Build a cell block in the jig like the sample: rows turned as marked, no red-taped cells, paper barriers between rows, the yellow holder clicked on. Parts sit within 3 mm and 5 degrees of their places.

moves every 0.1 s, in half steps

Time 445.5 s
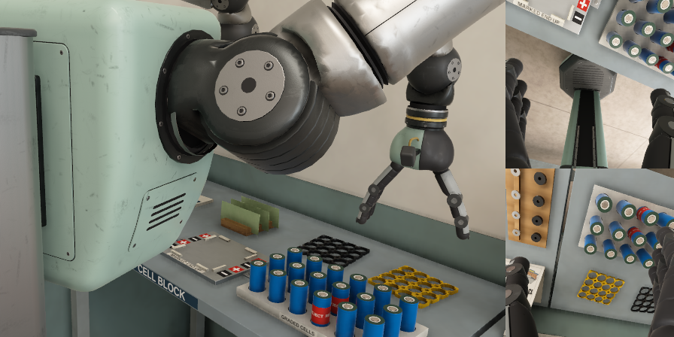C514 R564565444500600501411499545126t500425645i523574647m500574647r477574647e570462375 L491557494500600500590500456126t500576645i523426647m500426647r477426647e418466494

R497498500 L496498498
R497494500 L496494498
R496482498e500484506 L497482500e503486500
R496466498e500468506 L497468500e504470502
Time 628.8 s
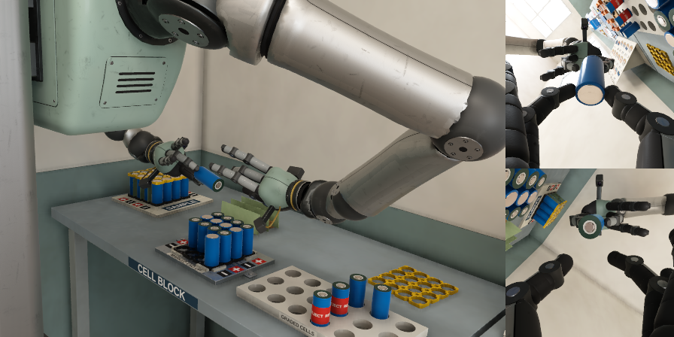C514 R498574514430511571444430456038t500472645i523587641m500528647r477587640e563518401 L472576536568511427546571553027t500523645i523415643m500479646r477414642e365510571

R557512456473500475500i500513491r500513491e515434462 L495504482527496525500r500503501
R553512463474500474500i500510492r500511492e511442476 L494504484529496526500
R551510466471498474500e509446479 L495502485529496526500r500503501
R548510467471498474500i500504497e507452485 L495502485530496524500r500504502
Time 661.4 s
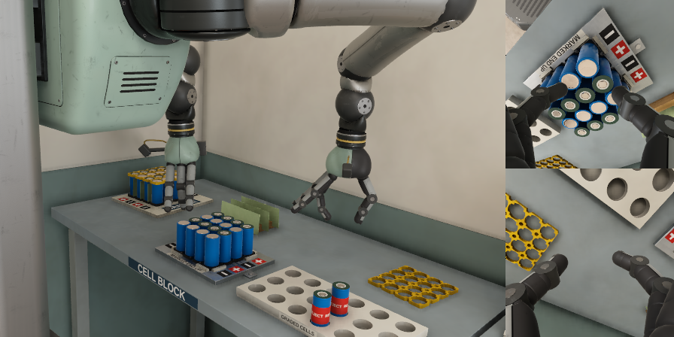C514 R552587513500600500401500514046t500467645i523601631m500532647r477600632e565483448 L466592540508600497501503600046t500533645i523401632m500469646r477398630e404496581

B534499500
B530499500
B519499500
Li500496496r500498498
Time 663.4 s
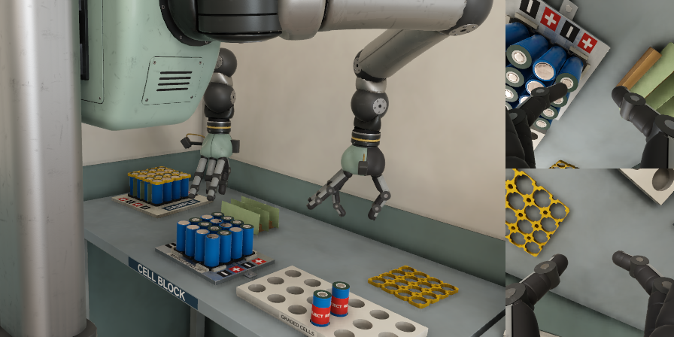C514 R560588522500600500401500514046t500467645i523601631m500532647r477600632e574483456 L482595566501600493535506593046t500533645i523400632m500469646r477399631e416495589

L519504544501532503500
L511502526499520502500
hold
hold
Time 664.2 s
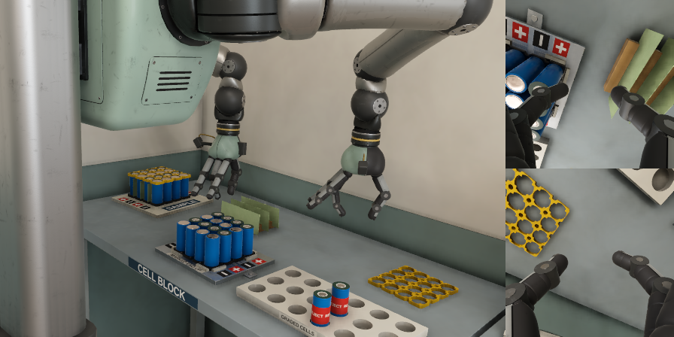C514 R560588522500600500401500514046t500467645i523601631m500532647r477600632e574483456 L486598575498600493552507585042t500531645i523401632m500471646r477400631e422494589

L517522537499522502500t500489500m500511500e533500493
L517522537501522503500t500498500m500504500r500498498
L516518534501520503500t500489497i500498499m500516495r500500499
L514516530499518502500t500499500i500496497m500501500r500498498
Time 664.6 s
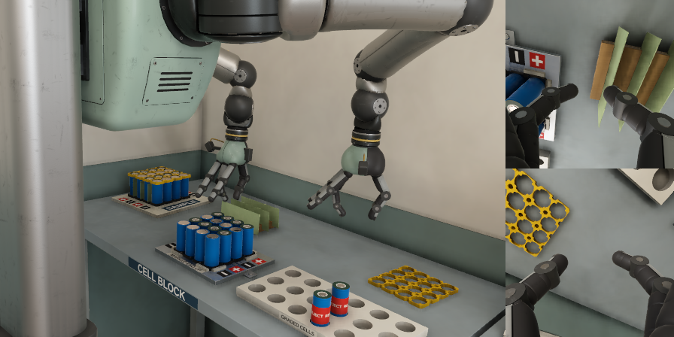C514 R560588522500600500401500514046t500467645i523601631m500532647r477600632e574483456 L490603583495600493565509576021t500522644i523400632m500484644r477401633e429495587

L511516526499516502500t500496501m500502501r500497497
L509514523502512501500t500497500i500498498m500504500
L507510519502508501500t500486495i500502502m500521491r500499499
L503504509t500499500i500498498m500499500r500496496
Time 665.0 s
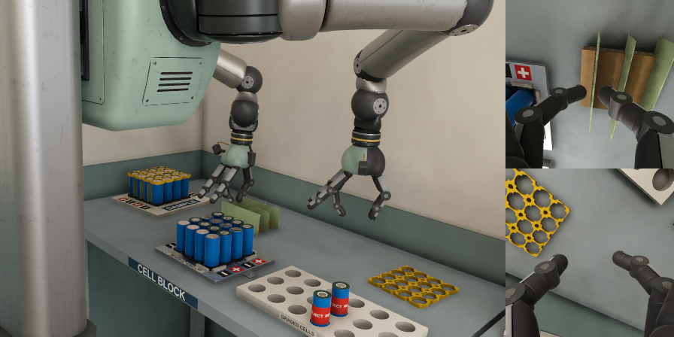C514 R560588522500600500401500514046t500467645i523601631m500532647r477600632e574483456 L492606588493599493571510570004t500515643i523400632m500493642r477402633e434496585

Lm500493503r500496496
Lr500494494
Li500497497
L501500496t500500501i500498498m500501501r500495496
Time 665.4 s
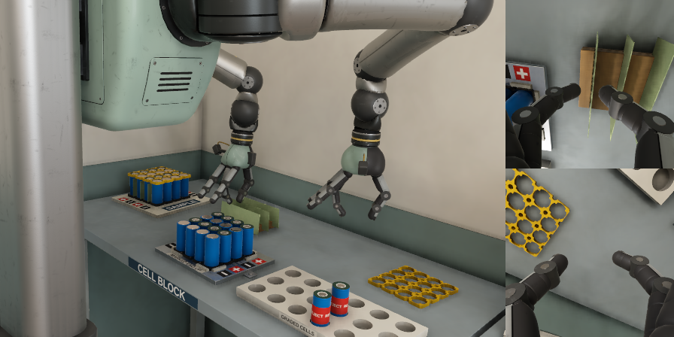C514 R560588522500600500401500514046t500467645i523601631m500532647r477600632e574483456 L492606588493600493571510570019t500519644i523400631m500483647r477401632e434496585

L514508485t500496500m500505500
L525518473500498500500t500496500
L519518479t500495500m500506500
L505514492501498498500t500496500m500505500
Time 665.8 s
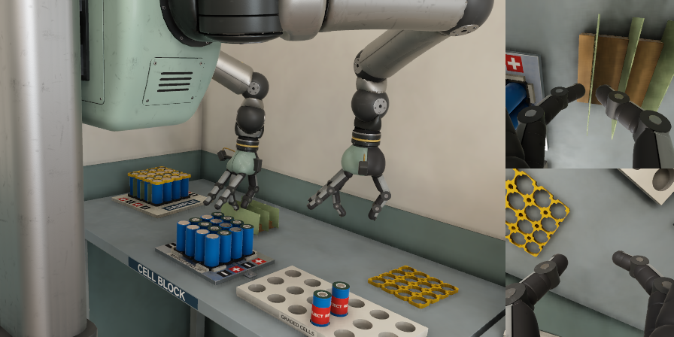C514 R560588522500600500401500514046t500467645i523601631m500532647r477600632e574483456 L496609585493599493570510571010t500516645i523400632m500488647r477397629e438499583

L498508499t500496500m500505500
Lt500496501m500506500
Lt500496500m500505500
Lt500495500m500504500
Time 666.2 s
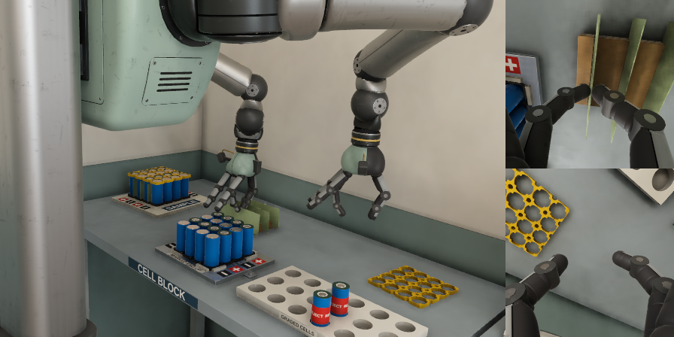C514 R560588522500600500401500514046t500467645i523601631m500532647r477600632e574483456 L496610585493600493570509571000t500511645i523400632m500494647r477397629e438500583

L499500497t500495500
Lt500498499m500505498
L498496499t500496498i500499499m500510495r500502502
L498490499t500493496i500503502m500515492r500506505
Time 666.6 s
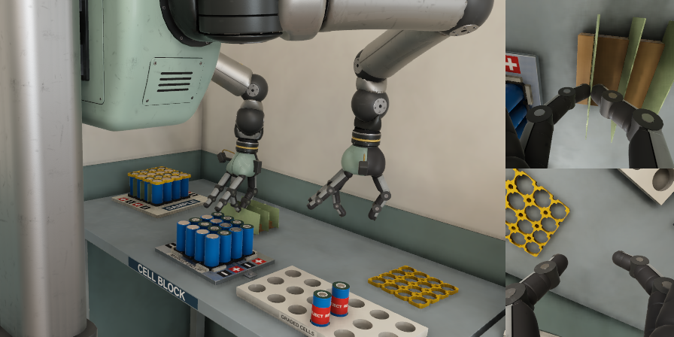C514 R560588522500600500401500514046t500467645i523601631m500532647r477600632e574483456 L496610585493600493570509571000t500510645i523400632m500495647r477397629e438500583

L498470499i500506505r500507506
L497444498t500492496i500506505r500506505
L498418496i500504503r500506505
L490404493501500503500i500504502m500513494r500506505e487444506
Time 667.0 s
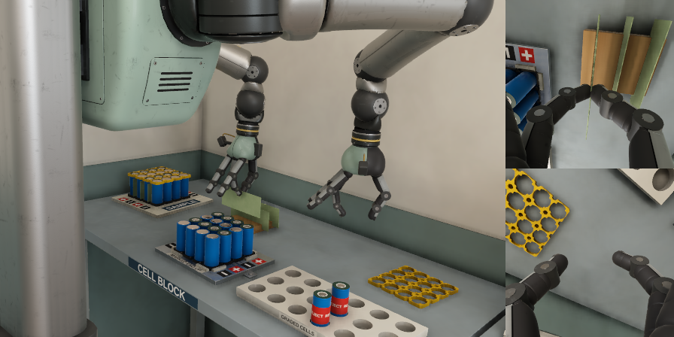C514 R560588522500600500401500514046t500467645i523601631m500532647r477600632e574483456 L496596585494600494570509571000t500509644i523408638m500495646r477406636e435493585

L465418480506502506500i500503502r500506504e484432506
L439444462510502511500i500503502e480430506
L416470450510500514500i500505503r500503502e479446503
L408488447512500515500i500504502r500505503e482472502
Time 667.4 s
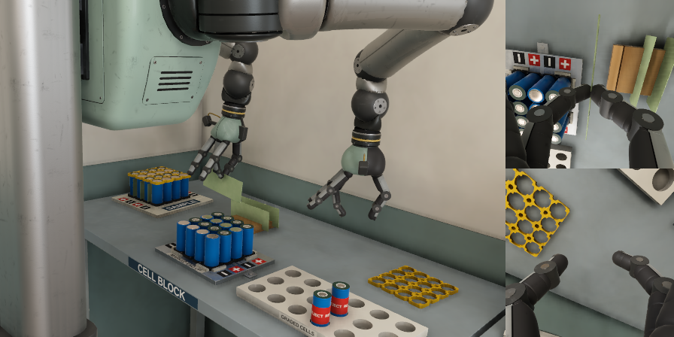C514 R560588522500600500401500514046t500467645i523601631m500532647r477600632e574483456 L484586578487599500570509571000t500509644i523412640m500495646r477411640e430479587

L406494446515502514500e491476499
L407496445515502514500i500503501r500503502e503472495
L407496445512502515500i500504502r500502501e502482497
L411496447510502514500e501496498
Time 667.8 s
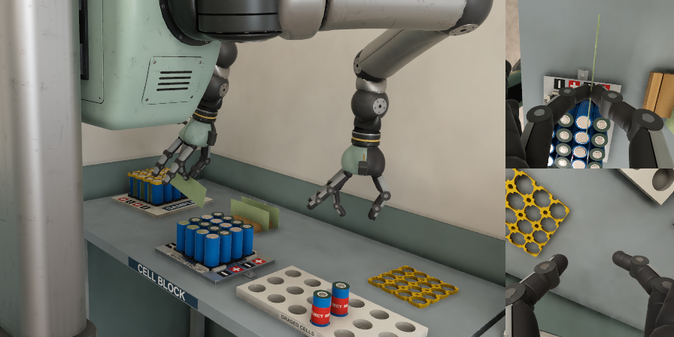C514 R560588522500600500401500514046t500467645i523601631m500532647r477600632e574483457 L461585565476596511570509571000t500509644i523417643m500495646r477415642e428474586

L425506451506500509500i500505502
L443518456504500505500r500501501
L470528469
L494532480
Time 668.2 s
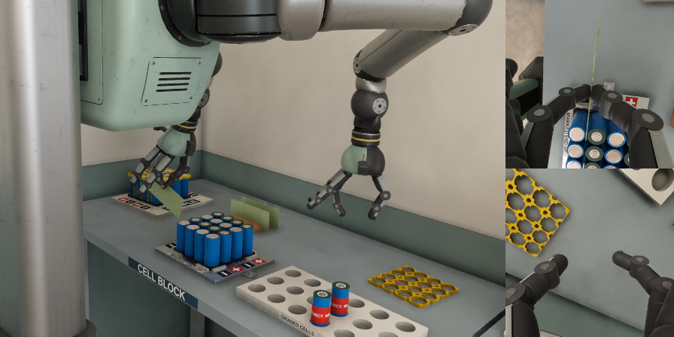C514 R560588522500600500401500514046t500467645i523601631m500532647r477600632e574483456 L451590557473595514570509571000t500509644i523422645m500495646r477416643e428477587

L502520489i500501500r500498498
Lr500496497
Lr500497498
Lr500502501
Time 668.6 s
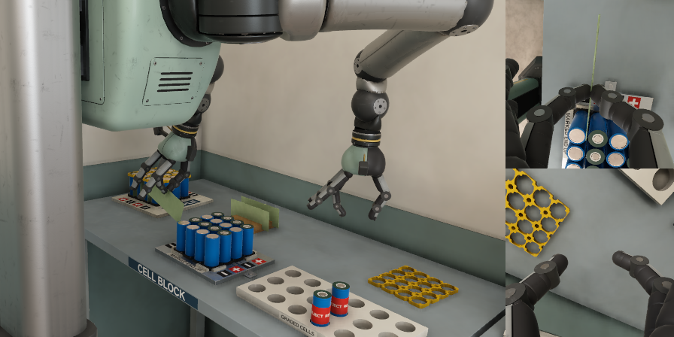C514 R560588522500600500401500514046t500467645i523601631m500532647r477600632e574483456 L451591557473595514569509571000t500509644i523423645m500495646r477414641e430480587

L498500496
L505504492501500498500
L515506484504500498500
L522506476r500502501
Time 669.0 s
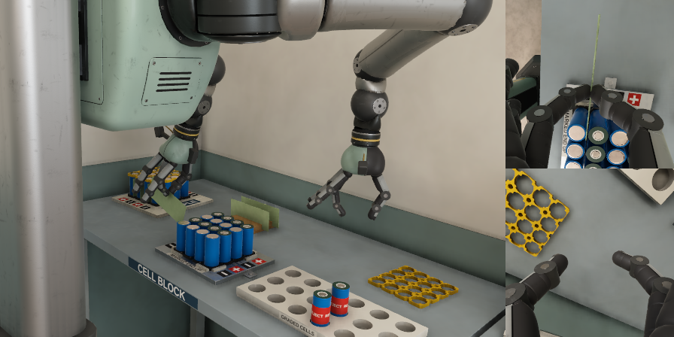C514 R560588522500600500401500514046t500467645i523601631m500532647r477600632e574483456 L453593554473595516570508571000t500509644i523423645m500495646r477417643e433481586

L526506471
L529508466498502499500
L530508465497500498500
L531508463496500495500e533508486
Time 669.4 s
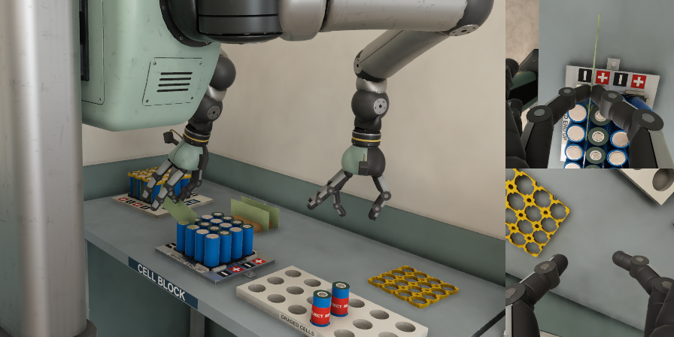C514 R560588522500600500401500514046t500467645i523601631m500532647r477600632e574483456 L460594547475596514570508571000t500509644i523423645m500495646r477418644e441484583

L534508462494500494500r500502501
L534510462491500492500
L534512462490500489500
L533514464489500488500
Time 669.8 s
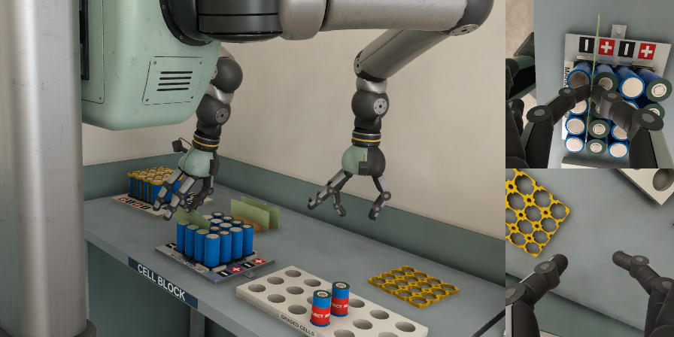C514 R560588522500600500401500514046t500467645i523601631m500532647r477600632e574483457 L468597540480598509570508571000t500509644i523423645m500495646r477420644e446486581

L529514466487500487500
L527514470487500487500
L525512473487500487500
L518510480489500488500
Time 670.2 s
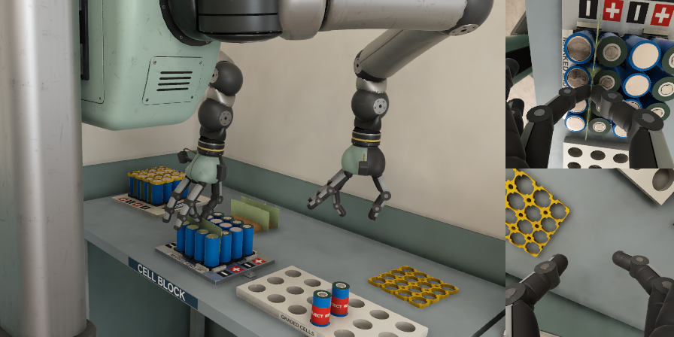C514 R560588522500600500401500514046t500467645i523601631m500532647r477600632e574483457 L474600533489599500571508570000t500509644i523423645m500495646r477420645e444490582

L510508488492500490500
L504506491494500494500
L502502494
hold
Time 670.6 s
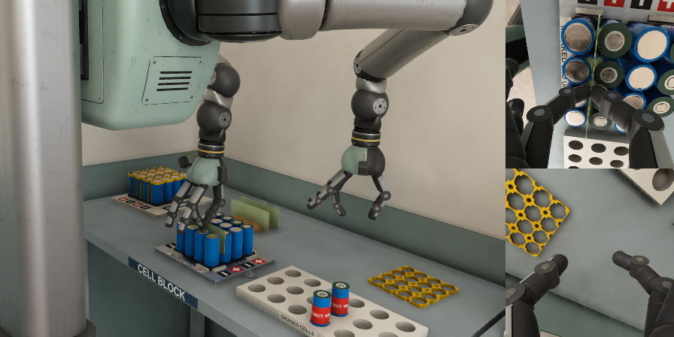C514 R560588522500600500401500514046t500467645i523601631m500532647r477600632e574483457 L476602531494600495571508569000t500509644i523423645m500495646r477420645e441492583

hold
hold
Lt500496498m500507497
L498496499t500499500m500501500
Lt500501500m500499500
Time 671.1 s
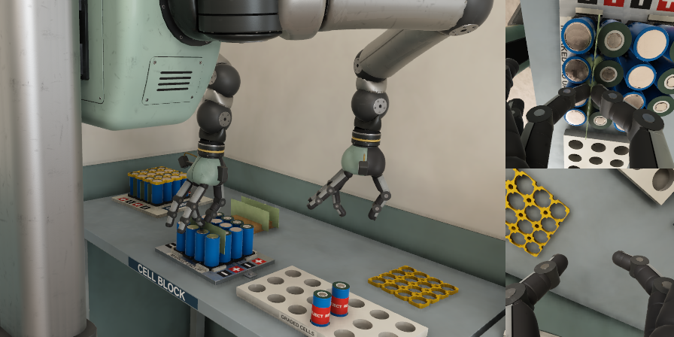C514 R560588522500600500401500514046t500467645i523601631m500532647r477600632e574483457 L476602531494600495571508569000t500509645i523423645m500495647r477420645e441492583

hold
Lt500501499m500499499
Lt500501500i500498499r500499499
Lt500506500i500495498m500494500r500496498
Lt500509500i500486493m500490500r500487492
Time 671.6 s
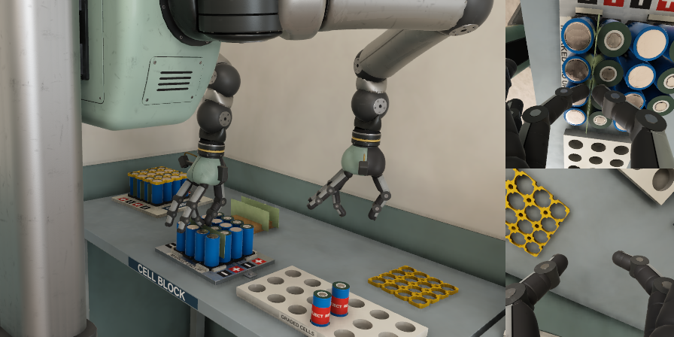C514 R560588522500600500401500514046t500467645i523601631m500532647r477600632e574483457 L476601531494600495571508569005t500513645i523420644m500491646r477418643e441492583

Lt500509500i500485492m500490500r500486492
L497496498t500506500i500487492r500487491
L497488498t500502500i500488491r500489492
L499476502i500490493r500495496
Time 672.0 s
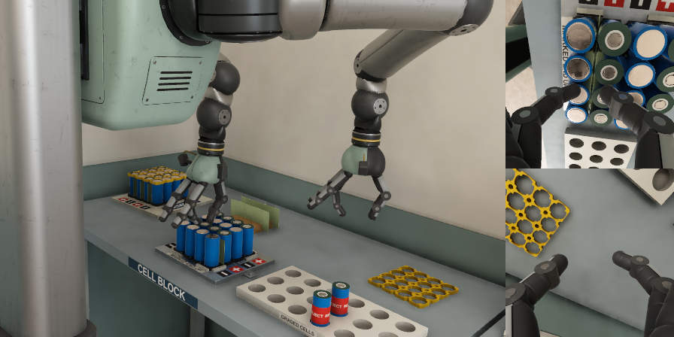C514 R560588522500600500401500514046t500467645i523601631m500532647r477600632e574483457 L476600531493600495572508569019t500520645i523403634m500482646r477403634e441491583

L505466515r500492493e488468507
L510462533i500496497r500496496
L518476560r500497497
L528494585498498499500r500497497
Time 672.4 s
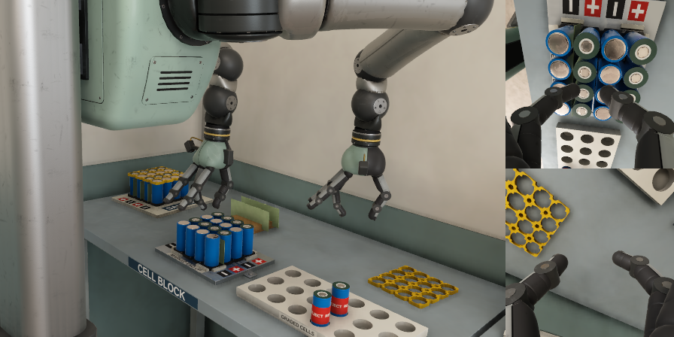C514 R560588521500600500401500514046t500467645i523601631m500532647r477600632e574483457 L480594541494600495571508570020t500520645i523397629m500482646r477401632e437485585

L531504599
L531506599
L531506599500498500500e497490501
L531504599499498502500e506494499
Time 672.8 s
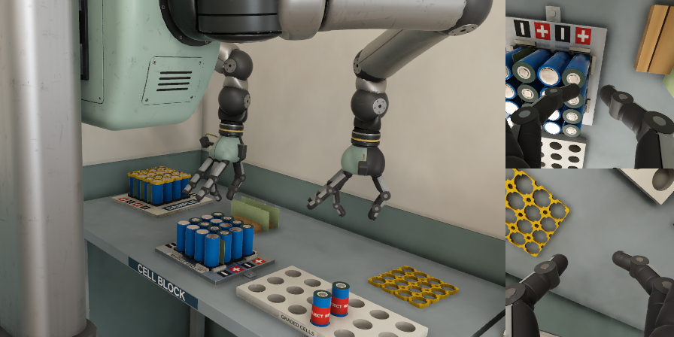C514 R560588522500600500401500514046t500467645i523601631m500532647r477600632e574483457 L487595564494600494570509571020t500520645i523397629m500482646r477400631e432483586

L532504594e515502495
L533506596
L532508597500498500500
L529510591
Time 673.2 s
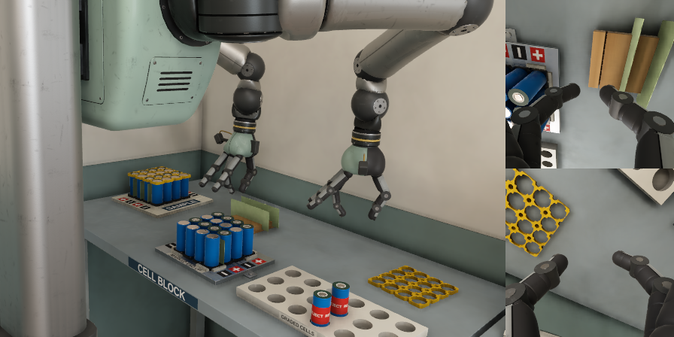C514 R560588522500600500401500514046t500467645i523601631m500532647r477600632e574483456 L495597585493599492569511571020t500520645i523397629m500482646r477400631e436484585

L523522575
L516534553
L508538529
L502534511
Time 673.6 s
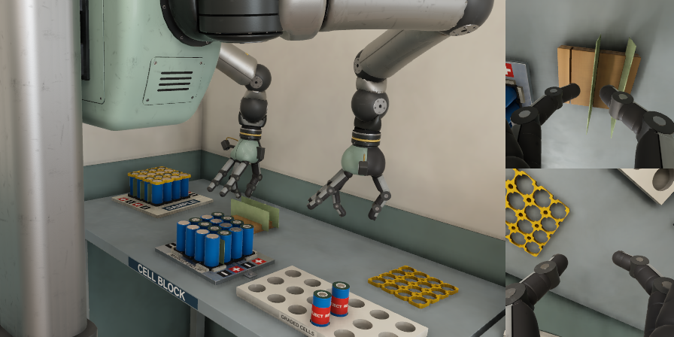C514 R560588522500600500401500514046t500467645i523601631m500532647r477600632e574483456 L498605596493599492570511571020t500520645i523397629m500482646r477400631e443490582

L499520502
hold
hold
L498498496
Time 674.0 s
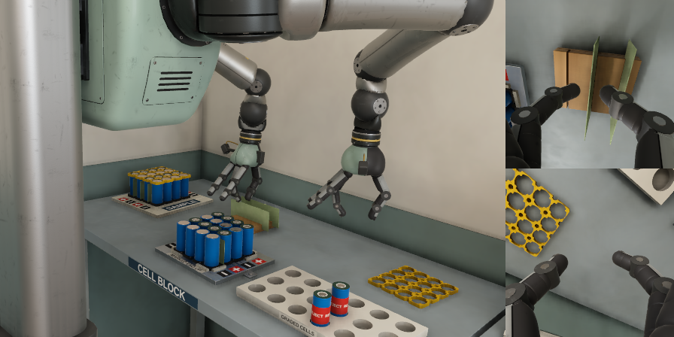C514 R560588522500600500401500514046t500467645i523601631m500532647r477600632e574483456 L498606596493599493570510571020t500520645i523397629m500482646r477400631e444492581

L502500494t500499500m500501500r500498498
L514506478t500496500m500505500
L526512467
L520512473t500496500m500505500
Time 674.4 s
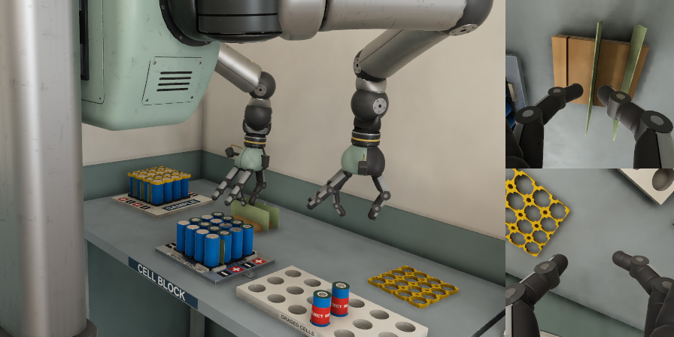C514 R560588522500600500401500514046t500467645i523601631m500532647r477600632e574483456 L502608592493599493570510571013t500517645i523397629m500486646r477400632e447494580

L506512487t500496500m500505500
L498508496t500496500m500505500
L496504499t500496500m500505500
Lt500496500m500505500
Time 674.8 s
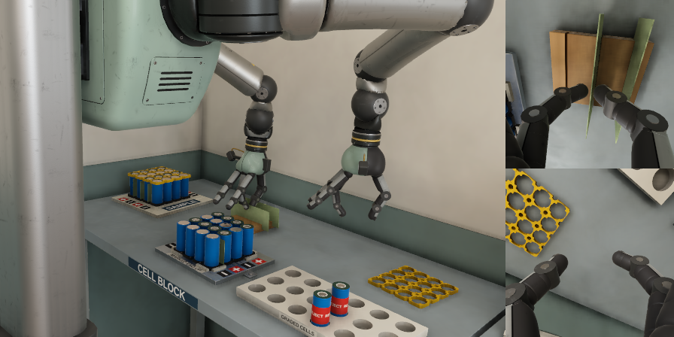C514 R560588522500600500401500514046t500467645i523601631m500532647r477600632e574483456 L502610591493599493569510571005t500513645i523397629m500491647r477400632e448495579

L498498499t500496500m500505500
Lt500496500
Lt500496500
L498496499t500499499m500504498
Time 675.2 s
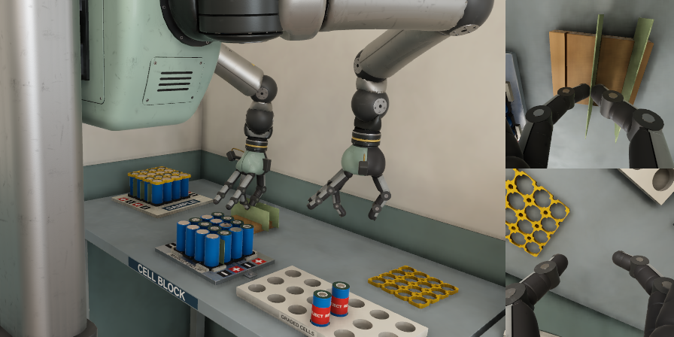C514 R560588522500600500401500514046t500467645i523601631m500532647r477600632e574483456 L502610591493599493569510571000t500510645i523397629m500494647r477401632e448495579

L498490499t500496498i500502502m500509496r500499499
L497470498t500493496i500506505m500514493r500503502
L497444498i500508506r500506504
L497418498t500492497i500507506r500506504e490448508
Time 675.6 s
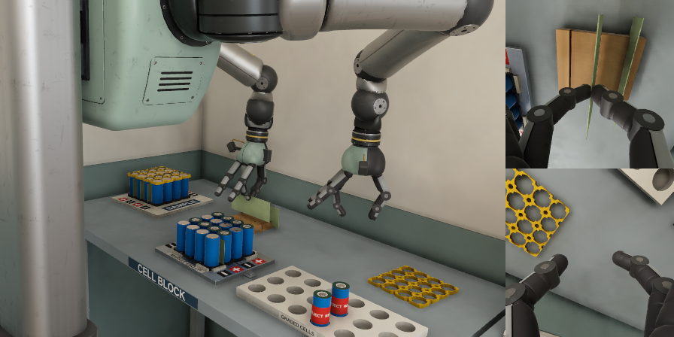C514 R560588522500600500401500514046t500467645i523601631m500532647r477600632e574483456 L502602591493600493569510571000t500509644i523404635m500496646r477408638e446491581

L490404493502500501500i500506505r500503502e483436508
L464416479506502506500i500507505r500501500e472440510
L434444462510502511500r500499499e464454512
L417470451511500512500
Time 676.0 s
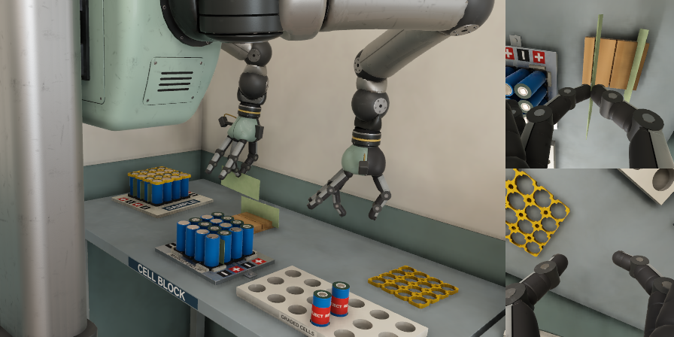C514 R560588522500600500401500514046t500467645i523601631m500532647r477600632e574483456 L493586585488599499570509571000t500509645i523411640m500496646r477415642e438478583

L409488446513500513500i500504502r500497498
L406494446514502516500i500504502
L407496445514502516500i500505503
L407496445514502516500i500505502e489488502
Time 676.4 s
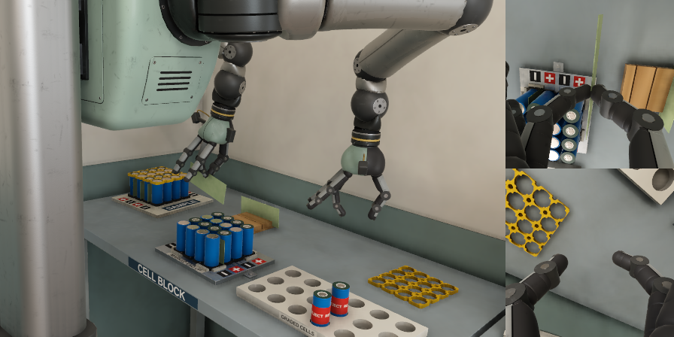C514 R560588522500600500401500514046t500467645i523601631m500532647r477600632e574483456 L475585575479598508569509572000t500509645i523415642m500496646r477415642e431475586

L411498447511502512500e497480498
L426508452506500509500e505484496
L445518457i500504502e509500497
L470528466501500503500
